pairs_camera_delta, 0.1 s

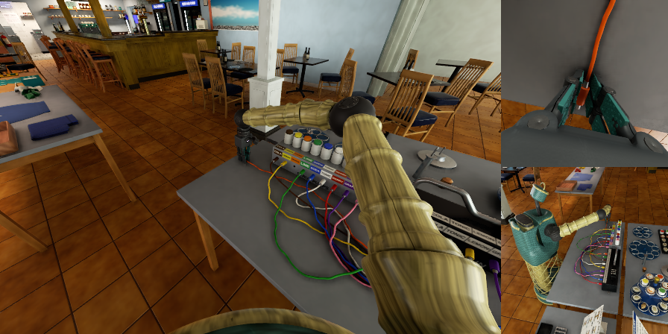R -37 -49 1007, -1 78 62, -68 45 -57, 16. Base. Camera 1426, 0 -78 -62

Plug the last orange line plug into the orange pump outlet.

position x=+4 y=-16 z=-17 rotation rx=+0.0 ry=+0.8 rz=+0.6 grip=-16 | base forward=+0 left=+0 turn_left=+0.0
